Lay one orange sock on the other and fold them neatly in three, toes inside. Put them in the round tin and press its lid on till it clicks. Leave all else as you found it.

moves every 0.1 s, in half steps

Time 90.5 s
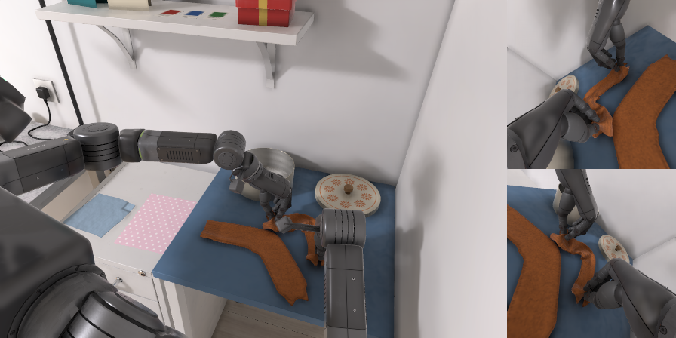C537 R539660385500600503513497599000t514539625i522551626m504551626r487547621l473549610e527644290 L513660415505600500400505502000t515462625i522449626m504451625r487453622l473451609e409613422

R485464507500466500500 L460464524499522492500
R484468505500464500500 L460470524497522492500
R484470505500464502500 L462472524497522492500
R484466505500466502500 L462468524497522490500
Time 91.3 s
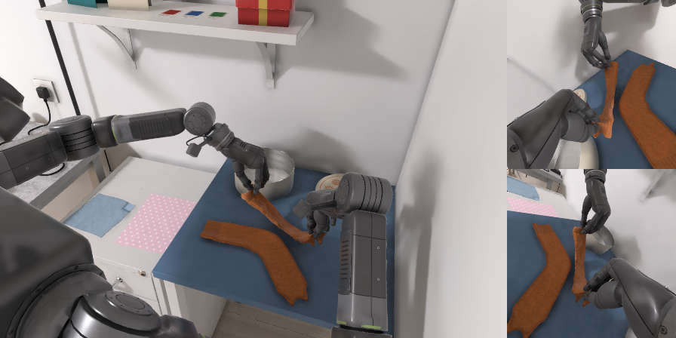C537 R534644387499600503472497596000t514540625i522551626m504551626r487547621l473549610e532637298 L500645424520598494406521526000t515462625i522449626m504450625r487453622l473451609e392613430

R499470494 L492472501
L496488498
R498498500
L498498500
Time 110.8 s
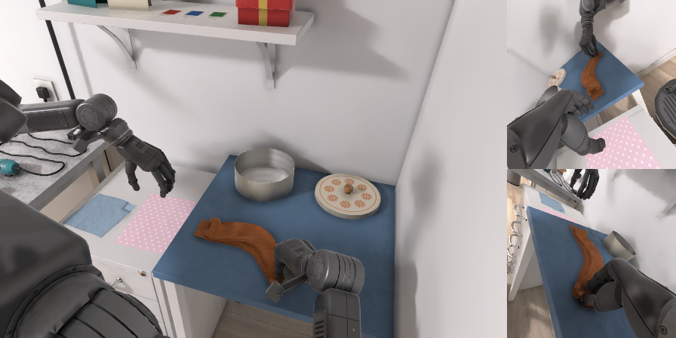C537 R517667372493598518460481590000t515535625i522550626m503550626r488547621l472549609e521646270 L435645421500600500403500526061t515491624i521415625m504416625r488415622l473413609e335607431

R495476511496496498500
R490454521492490497500
R485444534489486495500
R480454542487484493500
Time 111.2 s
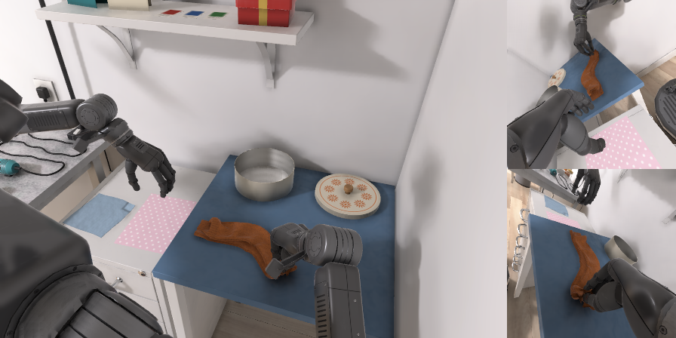C537 R515659377494599511453487587000t515535625i522550626m503550626r488547621l472549609e526643278 L435645421500600500403500526061t515491624i521415625m504416625r488415622l473413609e335607431

R472462549485482491500
R469470551481480488500
R465486552479480486500
R460498550478480484500m501495497
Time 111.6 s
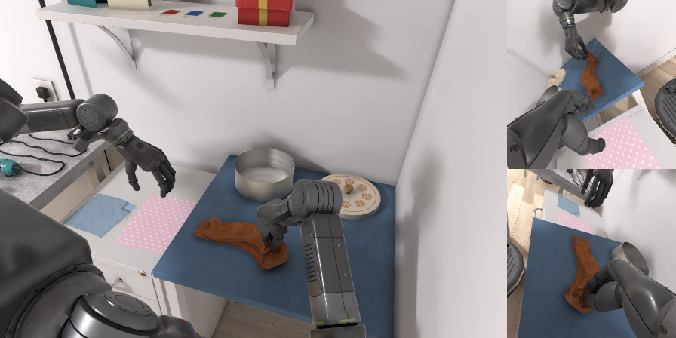C537 R509655387502600497441504581000t515535625i522550626m503550626r488547621l472549609e530641300 L435645421500600500403500526061t515491624i521415625m504416625r488415622l473413609e335607431

R456516546480480484500
R460526542480482484500
R467536533483488486500
R474534525487494487500
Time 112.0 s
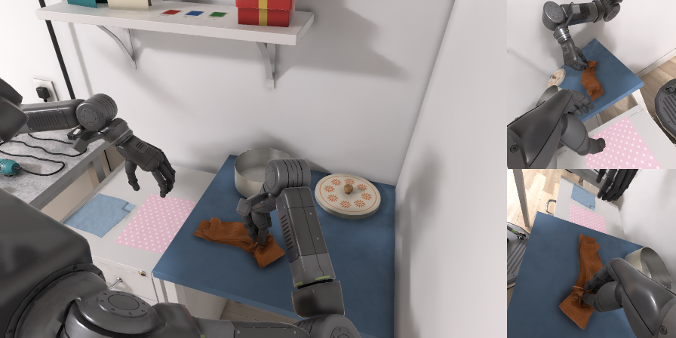C537 R502661395514598484434521572000t516535625i522550625m504550626r488547621l472549609e527640318 L435645421500600500403500526061t515491624i521415625m504416625r488415622l473413609e335607431

R485524511493498493500
hold
hold
hold
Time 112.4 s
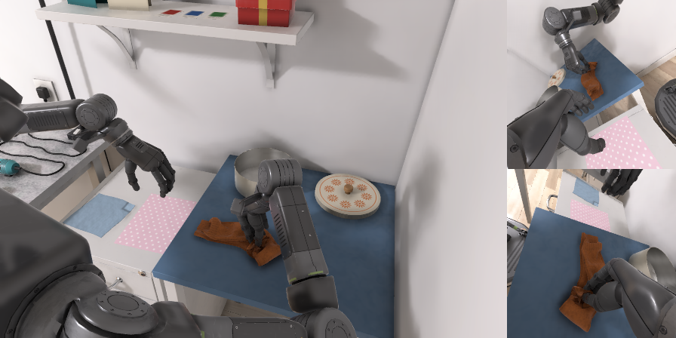C537 R501663396516597482434524571000t516535625i522550625m504550626r488547621l472549609e526641321 L435645421500600500403500526061t515491624i521415625m504416625r488415622l473413609e335607431

hold
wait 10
R501496494502500500500t501518494
R503492492504500504500t500510496i499497499m500502499r499506501l499506501
R505490489511500509500t500496499i499512501m500512500r499514501l498515501
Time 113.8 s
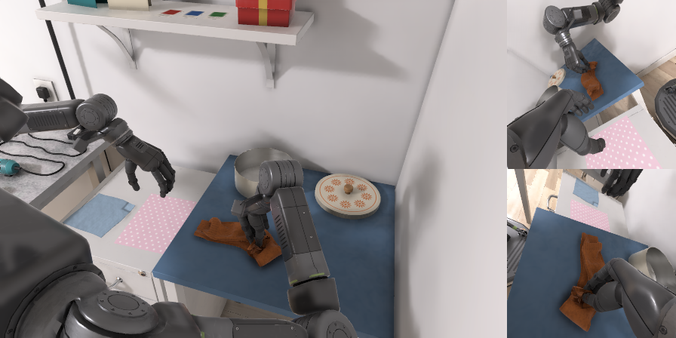C537 R501662395515597483434523572000t516535625i522550626m503551626r488548622l472550610e526641319 L435645421500600500403500526061t515491624i521415625m504416625r488415622l473413609e335607431

R507490491515500513500t499486499i499520501m501517500r499524501l500522500
R511488485518500516500t500483500i499523499m501521500r500519500l501521499
R514486481520498518500m500514500r501510499l502513499
R520484476520500520500t500495500i500507499m500507500r501506499l501506499
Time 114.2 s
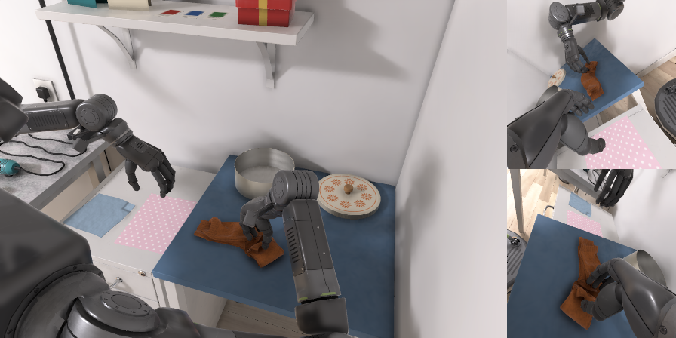C537 R503660393505600496432506573036t515521624i521572625m504572625r487570622l472574610e527643311 L435645421500600500403500526061t515491624i521415625m504416625r488415622l473413609e335607431

R522486474522500520500i500501500
R518492480522500522500r500503500
R507502491522500520500
R489506511515500515500
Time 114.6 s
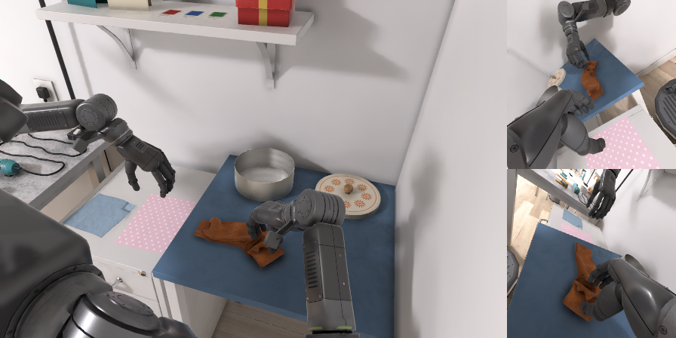C537 R506659390490599511433485572038t515520624i521573625m504573625r488574622l472576609e527646299 L435645421500600500403500526061t515491624i521415625m504416625r488415622l473413609e335607431

R472508527
R465506535502500502500
R463504538
R463502538
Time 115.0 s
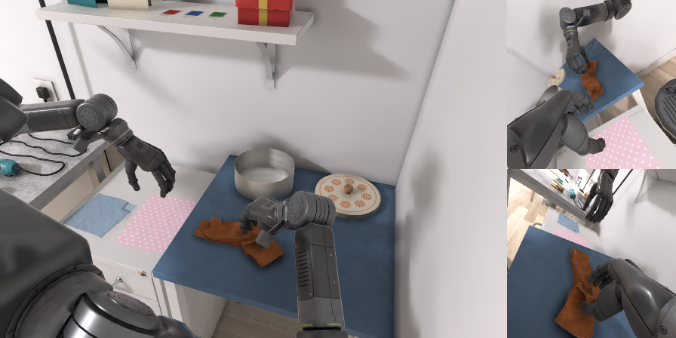C537 R500661397487598515433480572038t515520624i521573625m504573625r488574622l472576609e524649304 L435646421500600500403500526061t515491624i521415625m504416625r488415622l473413609e335607431

R461502538
R461500538
R465496533
R480474520
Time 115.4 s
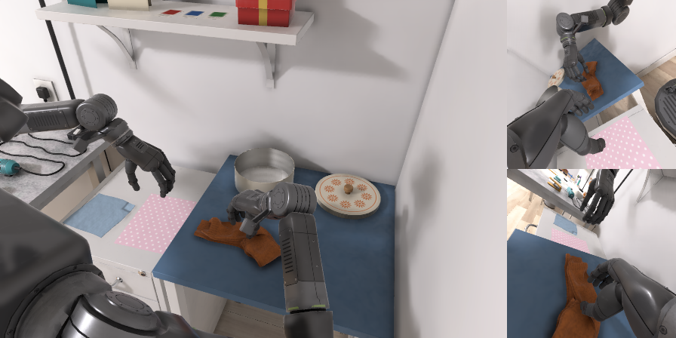C537 R492661405487598514433480572038t515520624i521573625m504573625r488574622l472576609e521650313 L435645421500600500403500526061t515491624i521415625m504416625r488415622l473413609e335607431

R496454500500502500500
R527460469500508500500
R555482439500514500500
R571498423500516500500e518496408
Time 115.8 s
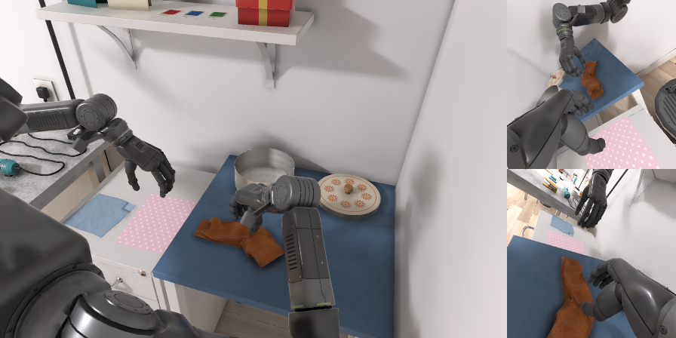C537 R497655400488598515437481575038t515520624i521573625m504573625r488574622l472576609e524648309 L434645421500600500403500526061t515491624i521415625m504416625r488415622l473413609e335607431

R571504423500516500500
R560506434500514500500
R546504450500512500500
R525502472
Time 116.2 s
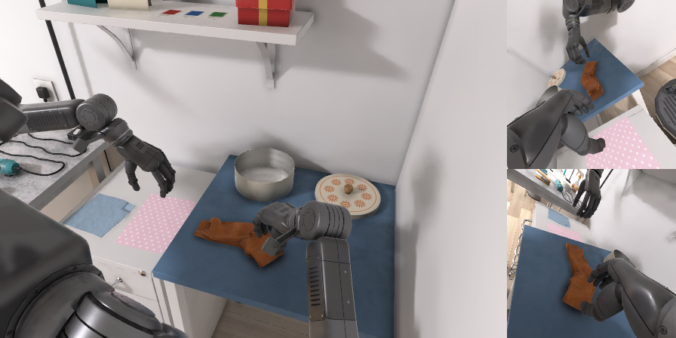C537 R509656387489598517445480581038t515520624i521573625m504573625r488574622l472576609e526646291 L435645421500600500403500526061t515491624i521415625m504416625r488415622l473413609e335607431

hold
hold
hold
R498500500
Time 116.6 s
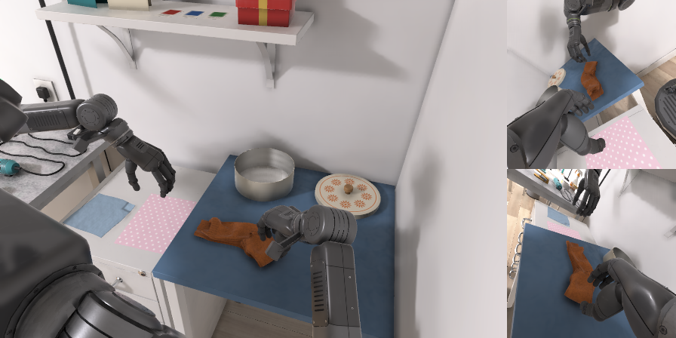C537 R511656386489598517446480582038t515520624i521573625m504573625r488574622l472576609e527646290 L435646421500600500403500526061t515491624i521415625m504416625r488415622l473413609e335607431

R498518500500498500500
R498538502
R498548504500496500500
R498544504
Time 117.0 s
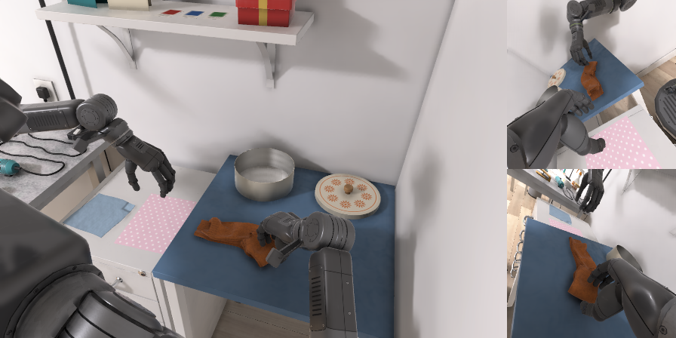C537 R510663386489598516445480581038t515520624i521573625m504573625r488574622l472576609e525648289 L435645421500600500403500526061t515491624i521415625m504416625r488415622l473413609e335607431

R498528502
hold
R500502498
hold
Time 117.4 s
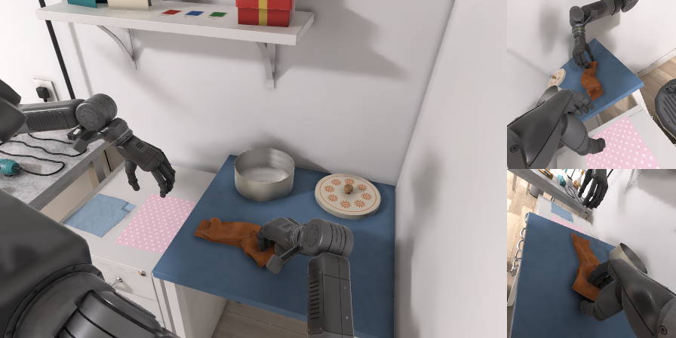C537 R511666387489598516444480581038t515521624i521573625m504573625r488574622l472576609e524649289 L435645421500600500403500526061t515491624i521415625m504416625r488415622l473413609e335607431

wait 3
R498502498500498500500t500501500i500498500m500498500r500498500l500498500
R498502500t500504500i500495500m500495500r500495500l500494500
R496500502502500502500i500495500m500495500
R496500502504500504500t500504500i500495500m500495500r500495500l500494500
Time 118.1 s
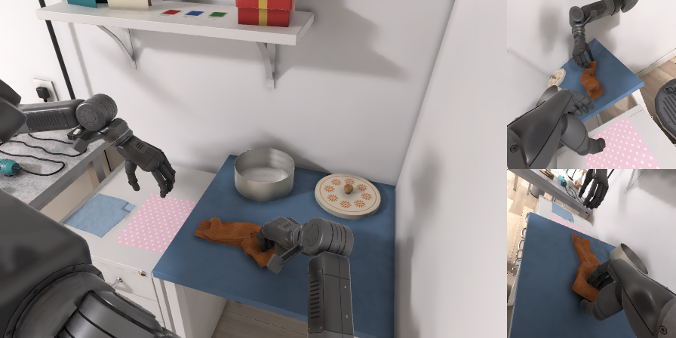C537 R510666387489598517444480580032t515523624i521569625m504570625r488570622l472571609e524649289 L435645421500600500403500526061t515491624i521415625m504416625r488415622l473413609e335607431

R496500502507500505500t500504500i500495500m500495500r500495500l500495500
R496500502507500505500i500495500m500495500r500495500l500495500
R496500502509500505500t500503500i500494500m500495500r500495500l501495500
R496500500509500505500t499504500i500494500m500494500r500495500l501495500
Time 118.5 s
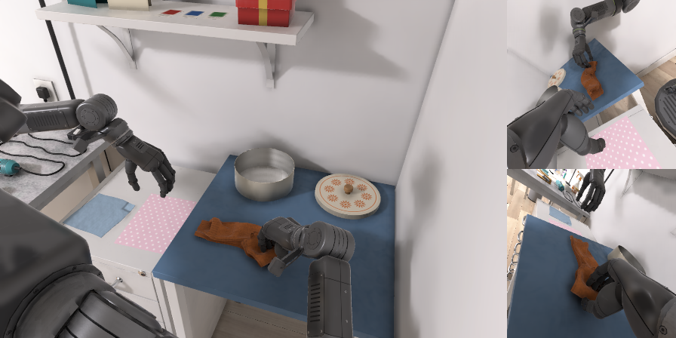C537 R510666388485597521444474579022t516527624i521564626m504564626r488564622l472565609e523650288 L435645421500600500403500526061t515491624i521415625m504416625r488415622l473413609e335607431

R494500501509500507500i500494500m500494500r500495500l500495500
R496500502509500507500t500504501i500494500m500494500r500495500l500495500
R496500502509500505500t500504500i500494499m500494499r500495500l500495500
R496500502509500505500t500505500i500493499m500494499r500495500l500495500
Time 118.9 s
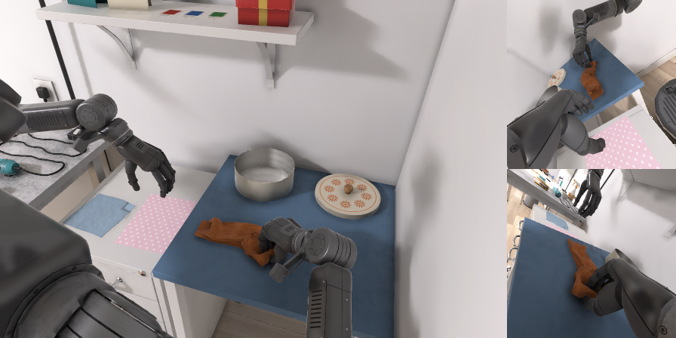C537 R509666389481595527446467577012t515531625i521557626m504558626r488558622l472559609e521652287 L435645421500600500403500526061t515491624i521415625m504416625r488415622l473413609e335607431

R496502502507500505500t500506500i500494500m500494500r500495500l500495500
R496500502504500504500i500495500m500495500r500495500l500495500
R496500502502500502500t500506500i500493499m500494500r500495500l500495500
Rt500506499i500492498m500493499r500495500l500495500
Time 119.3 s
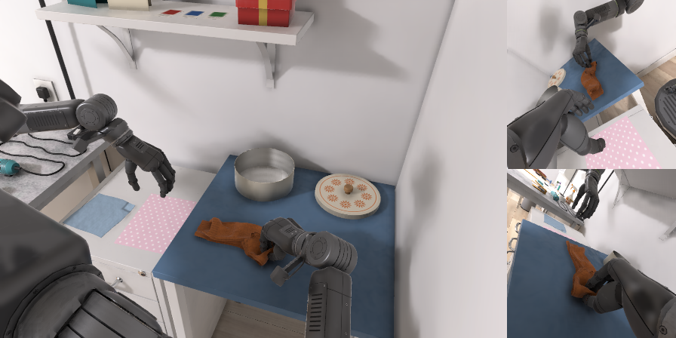C537 R509666389479593530447463576005t515533625i522553626m504553626r488552622l472553609e520653287 L435645421500600500403500526061t515491624i521415625m504416625r488415622l473413609e335607431

Ri499496499m500497499r500495500
Rt501513496i499492497m500496497
R498502500t501519494i498490496m501494496
Rt502521494i499488496
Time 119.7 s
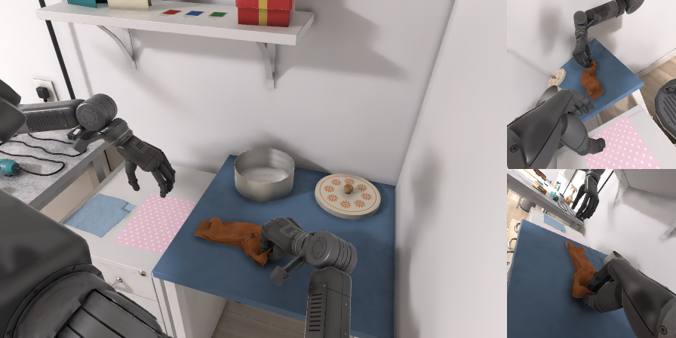C537 R509666390479593530447463576004t515534625i521552626m504553626r488547622l472549609e520654287 L435645421500600500403500526061t515491624i521415625m504416625r488415622l473413609e335607431

Rt502520494
hold
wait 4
R489474509493494495500
R478450520487486491500
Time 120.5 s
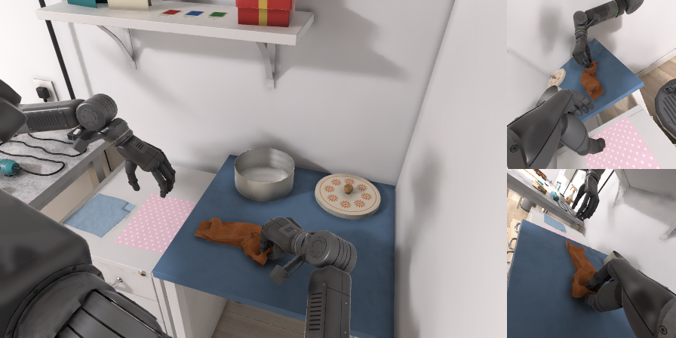C537 R508665390479594528445465576003t515534626i523552626m504553626r488547622l472549609e521653289 L435645421500600500403500526061t515491624i521415625m504416625r488415622l473413609e335607431

R469434531485480485500
R465438533482478484500
R459442538482476482500
R456452540484474483500
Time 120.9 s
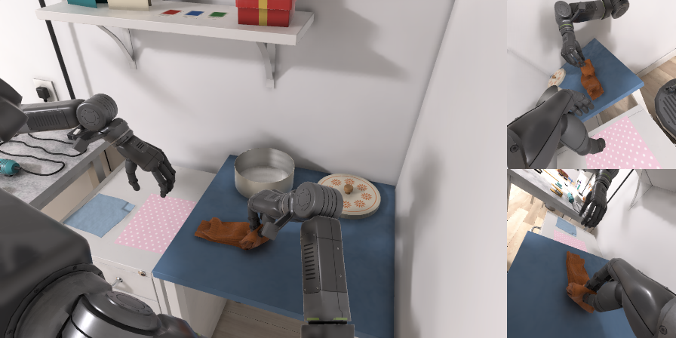C537 R501653397487598514431481570003t515534626i523552626m504553626r488547622l472549609e526645307 L435645421500600500403500526061t515491624i521415625m504416625r488415622l473413609e335607431

R454462540484472481500t501520493
R451470537484472481500
R451480531486472481500
R448490525488470481500
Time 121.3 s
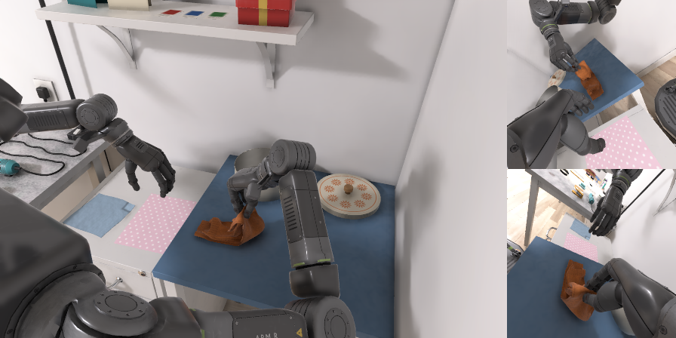C537 R492647404498600501417498556003t515535625i523552626m504553626r488547622l472549609e525638328 L435645421500600500403500526061t515491624i521415625m504416625r488415622l473413609e335607431

R446500519490470479500
R445506517490472479500
R445518515492474479500
R443530513492474479500e475482551
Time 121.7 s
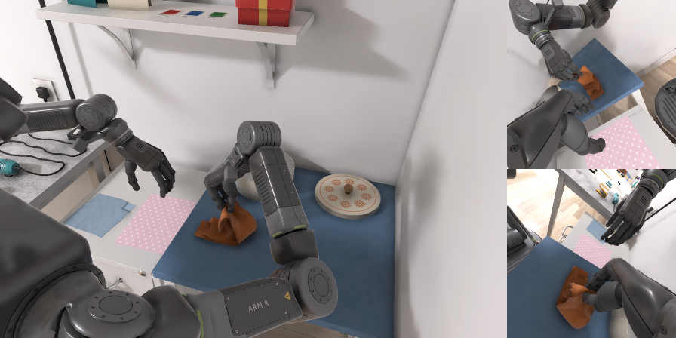C537 R482649408514599495408515537003t516535625i523552626m504553626r488547622l472549609e520634341 L434645421500600500403500526061t515491624i521415625m504416625r488415622l473413609e335607431

R445544511492476477500e478480544
R449552509492478475500e474486541
R460554506494486474500
R472548503496494478500
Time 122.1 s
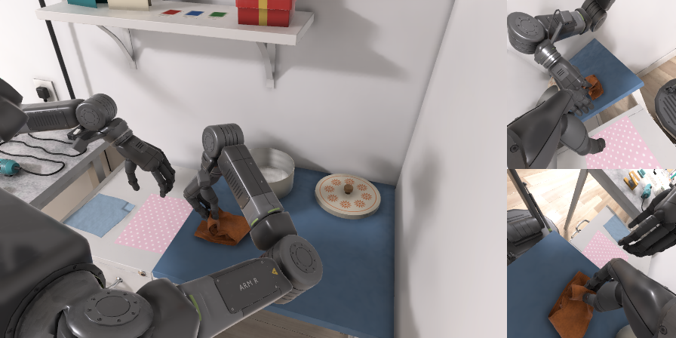C537 R472659411532594492408533522003t516535625i523552626m504552626r488547622l472549609e514631349 L434645421500600500403500526061t515491624i521415625m504416625r488415622l473413609e335607431

R488528499499500488500
R496510498500500496500
hold
hold
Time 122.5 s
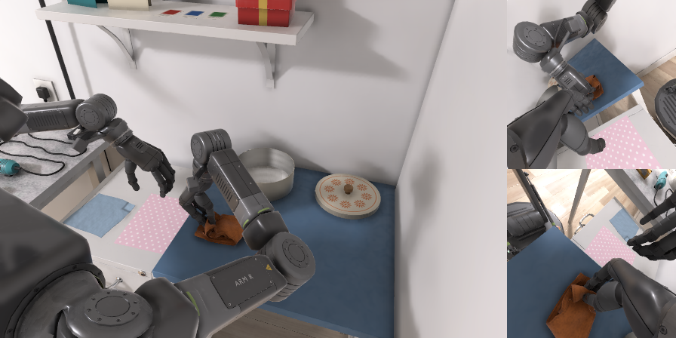C537 R471663411538592491410539521002t516535625i523552626m504552626r488547622l472549609e512632351 L434645421500600500403500526061t515491624i521415625m504416625r488415622l473413609e335607431

hold
hold
R502498498
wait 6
Lt500501500i500499500m500499500r500499500l500499500
R500498498t501514495i498493497m500497498r499504500l499503501 Lt500507500i500493500m500493500r500493500l500495499
R498498498t500501498i499507501m499509500r499514501l498513502 Lt500512500i500488500m500487500r500488500l500490497
R496498498t499488499i500519500m500519500r499523500l500525501 Lt500516500i500484500m500483500r500487500l500488495
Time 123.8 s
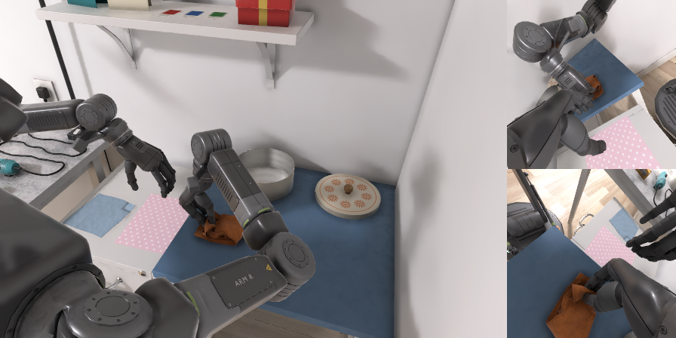C537 R470663411538592491410539521004t516535625i522554626m504554626r487551622l471553610e512632351 L434645421500600500403500526073t515497625i521409626m504409626r487408622l472407608e335607431

R496496498t499484500i499516499m500515500r500522500 Lt500515499m500484500r500489500l500489494
R496490498500500502500t500483500i499518498m500514499r501514499l502512499 Lt500510498i500493499r500492500
R496472498503500512500t500492500i499509499r501507499l502506498 Li500496499r500493500l499495497
R498454498506502522500i500505500l501504499
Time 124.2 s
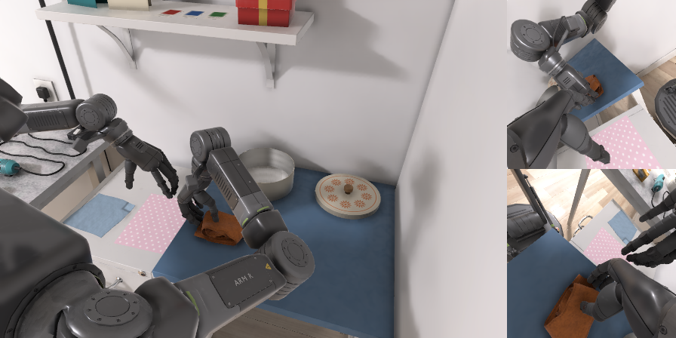C537 R469661411535593492409536521040t515519624i521574625m504573625r487573622l472574610e512632351 L434645421500600500403500526096t515512623i521396625m504394626r487396622l473399604e335607431

R512446503508510525500r500502500
R527450508508518525500t500501500 L504498496500498500500
R541462512508528519500 L512498495500488500500
R551476513507534513500 L521500492500478500500
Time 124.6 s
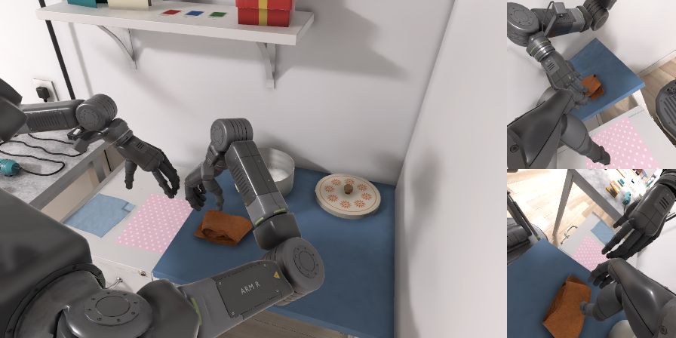C537 R473651413518598495408519534041t515519624i521575626m504574625r487575622l473577609e516631347 L435646421500600500403500523096t515512623i521394624m504393626r487393622l473399604e335607431

R556484515507538507500 L529500489500472500500
R558488515507540505500 L533500487502468500500
R558488515507540505500 L535502489502466500500
R560488515507538505500 L537502487500464500500
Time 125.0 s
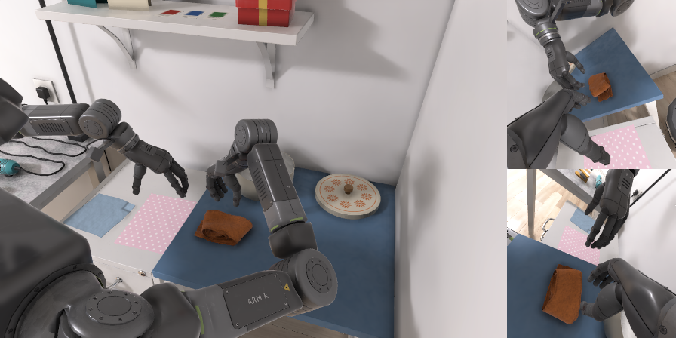C537 R485649417511599495420512559040t515519624i521575626m504574625r487575622l473577609e521631341 L442646419500600501400500501096t515512623i521394624m504393626r487393622l473399604e341607433

R558488515505538506500 L539502486500464500500
R558490517505538506500 L537502487500464500500
R558490517507538505500 L537502489502462498500
R562490516507538505500 L537502489502462498500
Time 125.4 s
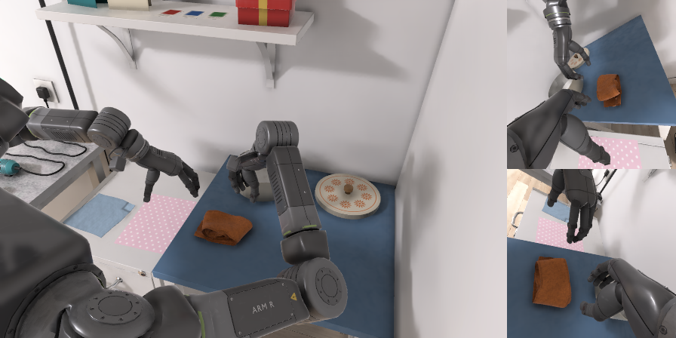C537 R497647420506600496438506579040t515519624i521575626m504574625r487575622l473577609e524631337 L450647417500600501403500475096t515512623i521394624m504393626r487393622l473399604e351608435

R562490516507540505500 L539502486500462498500e565500506
R564492518506540503500 L537502487500462500500
R564494520506538501500 L537500489500462500500
R566496520506538501500 L537502489500464500500
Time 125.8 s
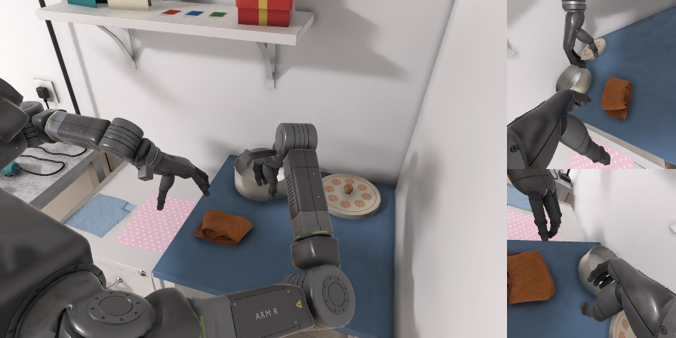C537 R510646425502600499462501593040t515519624i521575626m504574625r487575622l473577609e526631334 L458648415501600501414501450096t515512623i521394624m504393626r487393622l473399604e364608436

R568496522506540501500 L537502489502464500500
R570498522506540501500 L537502489502462500500
R572498523506540499500 L537500487500462498500
R575500525504538500500 L535502489500464498500
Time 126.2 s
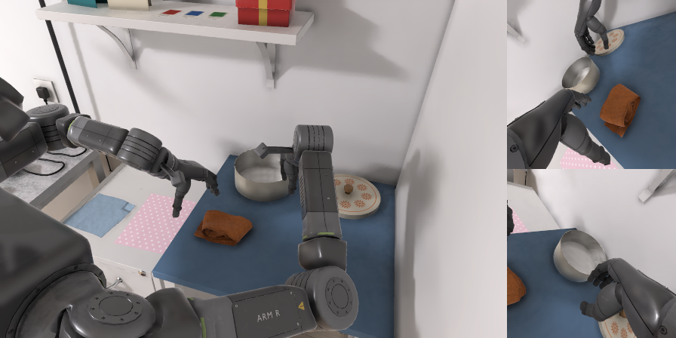C537 R525646429501600503490497599040t515519624i521575626m504574625r487575622l473577609e526630333 L466648413501600501430501429096t515512623i521394624m504393626r487393622l473399604e379609435

R575500527504538500500 L535502489502464500500e571498483
R575502527506538497500 L535502489502464500500e570496479
R575502527506540497500 L535502489500464500500e570500475
R577502527506540497500 L535502487500464500500e566490476
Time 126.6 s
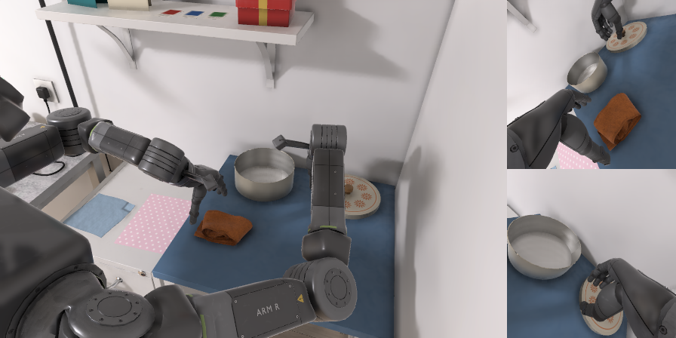C537 R541647435502600506518494598040t515519624i521575626m504574625r487575622l473577609e526627337 L473649411501600502451502413096t515512623i521394624m504393626r487393622l473399604e394609430

R575502527504540498500 L531502489500466500500e562476476
R575502527504538498500 L529500491502468500500e554466477
R573502527506538497500 L525500492500472498500e546468478
R569502526506536497500 L521498492500478498500e538470480
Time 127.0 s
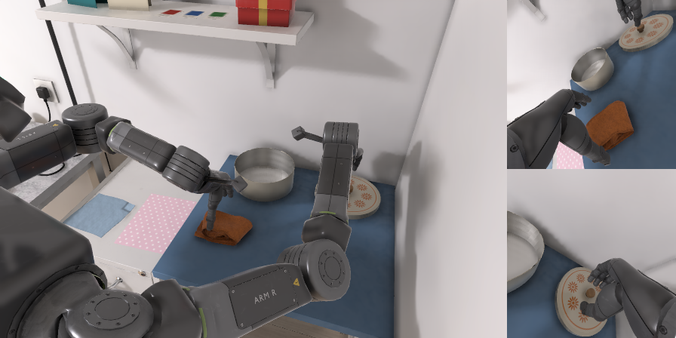C537 R558648441504600508544491589040t515519624i521575626m504574625r487575622l473577609e524623343 L480650409500600502472502404096t515512623i521394624m504393626r487393622l473399604e405604425

R558502521504532498500 L512498495500486500500e523482488
R544500516502524498500 Le510492495
R523496510502514498500
hold
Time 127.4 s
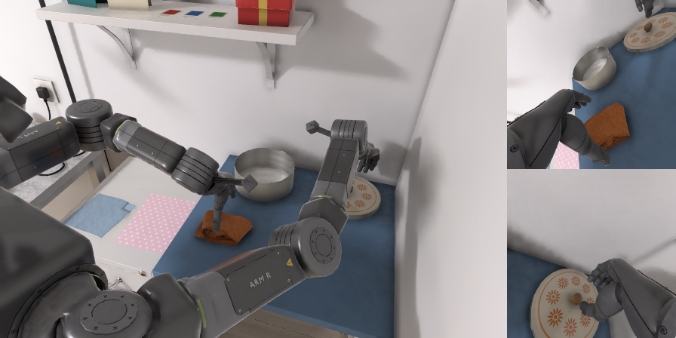C537 R568648445506599509559490580040t515519624i521575626m504574625r487575622l473577609e520617349 L482650408500600502478502402096t515512623i521394624m504393626r487393622l473399604e408601424

hold
hold
L498498500
hold
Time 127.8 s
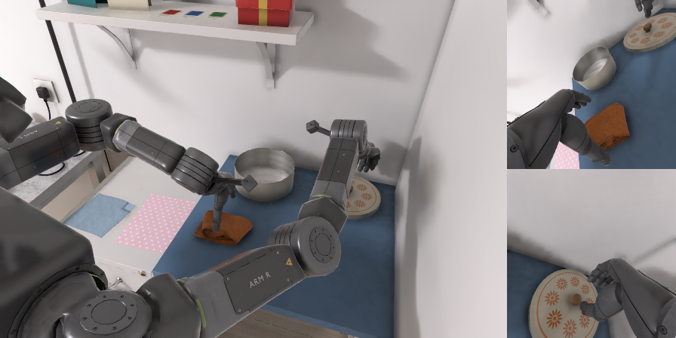C537 R568648445507599509560489580040t515519624i521575626m504574625r487575622l473577609e520617349 L482650408500600502478502403096t515512623i521394624m504393626r487393622l473399604e408601424

R494498499
R492496499
hold
hold
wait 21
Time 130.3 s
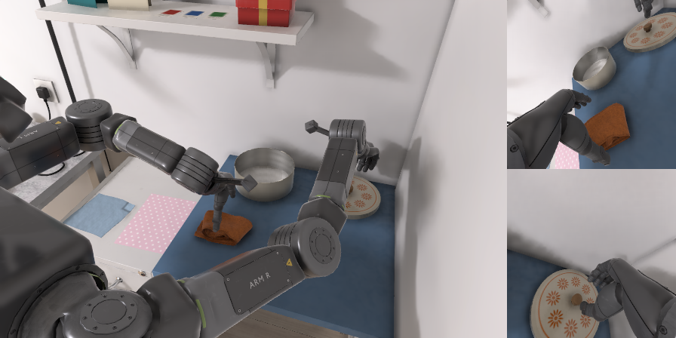C537 R567648445507599509559489580040t515519624i521575626m504574625r487575622l473577609e521618349 L482650408500600502478502403096t515512623i521394624m504393626r487393622l473399604e408601424

L496522502
L496544504
L496560504500502498500
L496560502
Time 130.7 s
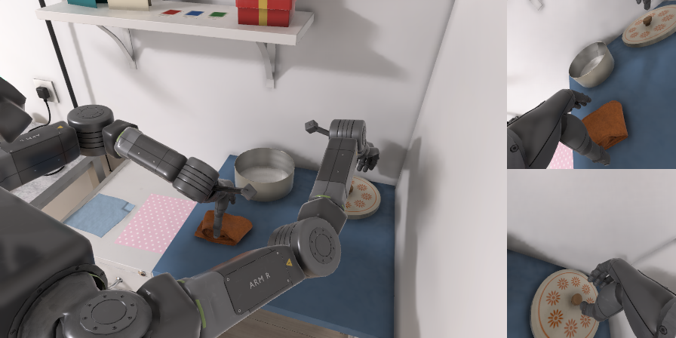C537 R567648445507599509559489580040t515519624i521575626m504574625r487575622l473577609e521618349 L482658409500600502477502403096t515512623i521394624m504393626r487393622l473399604e408605424

L496556500
L498544500e502520496
L498526500
hold
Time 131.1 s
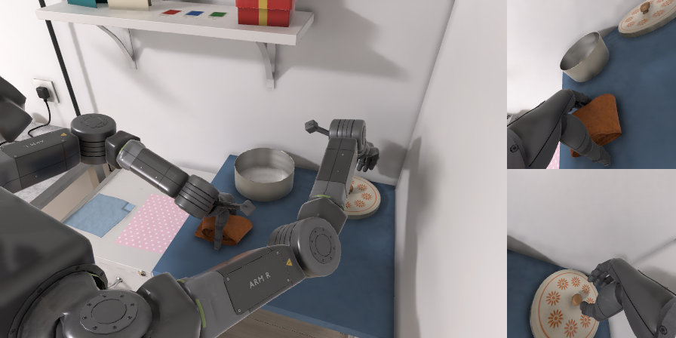C537 R567648445507599509559489580040t515519624i521575626m504574625r487575622l473577609e521618349 L482668409501600502477502403096t515512623i521394624m504393626r487393622l473399604e407610424

hold
hold
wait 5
Lt500492502i500506502m500503500r500503500l500504502
L498498498t500490502i500508502m500505500r500505500l500505503
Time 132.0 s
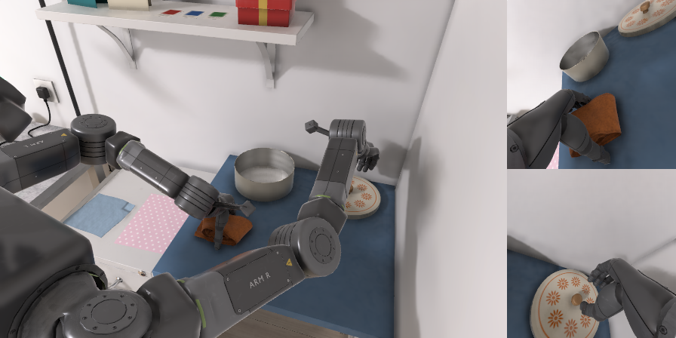C537 R567648445507599509559489580040t515519624i521575626m504574625r487575622l473577609e520618349 L482668409501600502477502403096t515509624i521397625m504395626r487395622l473401605e407610424

Lt500491501i500507501l500505503
Lt500494500i500504500m500504500r500504500l500505502
Lt500496500i500502499m500504500r500504500
Lt500495500i500503500m500504500r500504500l500505502
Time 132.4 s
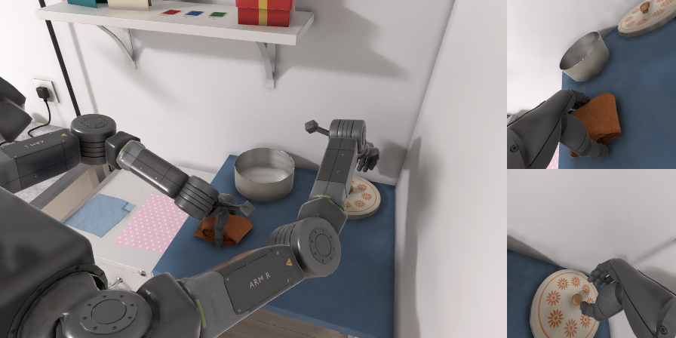C537 R567648445507599509559489580040t515519624i521575626m504574625r487575622l473577609e520618349 L482668409501600502477502403084t515501624i521404626m504400626r487401622l473409609e407610424

Lt500495500i500504500m500504500r500504500l499505501
Lt500494500i500505500m500504500r500504500
Lt500494500m500504500r500504500l499503500
Lt500494500i500504500m500505500r500504500l500504500
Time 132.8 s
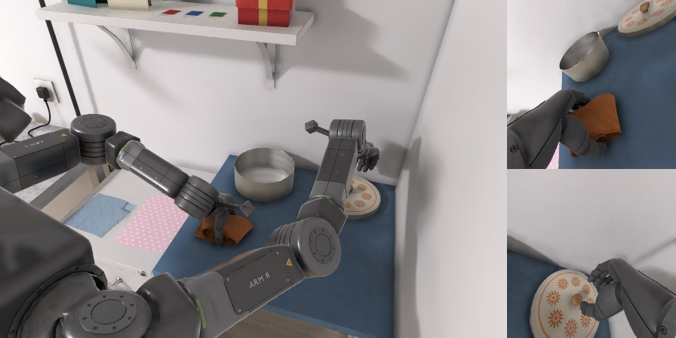C537 R567648445507599509559489580040t515519624i521575626m504574625r487575622l473577609e520618349 L482668409501600502477502403075t515497624i521409626m504405626r488406622l472414609e407610424

L498500500t500494500i500504500m500505500r500504500
Lt500494500i500504500m500505500r500505500l500504500
Lt500494500i500504500m500505500r500505500l500503500
Lt500494500i500504500m500505500r500505500l500503500
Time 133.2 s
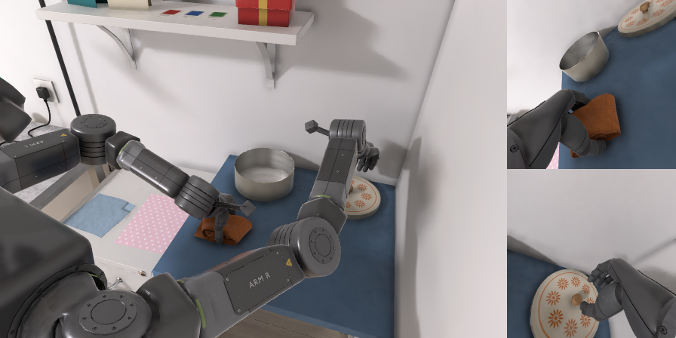C537 R567648445507599509559489580040t515519624i521575626m504574625r487575622l473577609e520618349 L482668409501600501477502403065t515493624i521414626m504411626r488411622l473419610e407610423

Lt500494500i500505500m500505500r500505500l500503500
Lt500494500i500505500m500505500r500505500l500503500
Li500505500m500505500r500505500l500503500
Lt500495501i500505500m500505500r500505500l500503500
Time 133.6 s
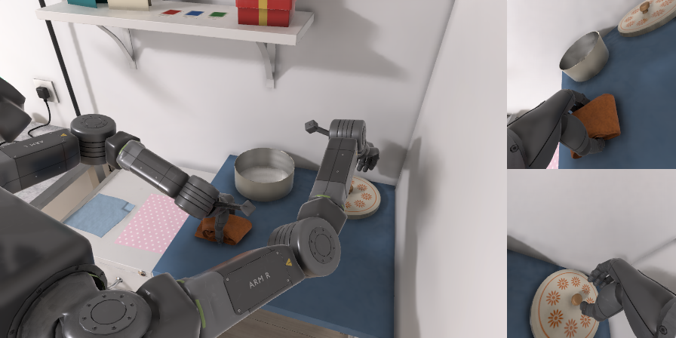C537 R567648445507599509559489580040t515519624i521575626m504574625r487575622l473577609e520618349 L482668409501600501477502403056t515490624i521419626m504417626r488417622l473423610e407610424

Lt500495501i500505500m500505500r500505500l500503500
Lt500495500i500505500m500505500r500505500l500503500
Li500505500m500505500r500505500l500503500
Li500505500m500505500r500505500l500504500
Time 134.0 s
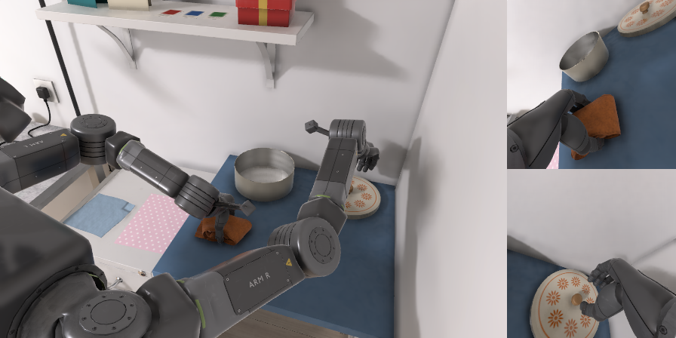C537 R567648445507599509559489580040t515519624i521575626m504574625r487575622l473577609e520618349 L482667409501600501477501403048t515488624i521425626m504423626r488423622l473426610e407610424

Lt500495500i500506500m500505500r500505500l500504500
Lt500494500i500506500m500505500r500505500l500504500
L496500500i500506500m499506500r500505500l500505500
Lt501494500i500506500m499505500r500505500l500505500
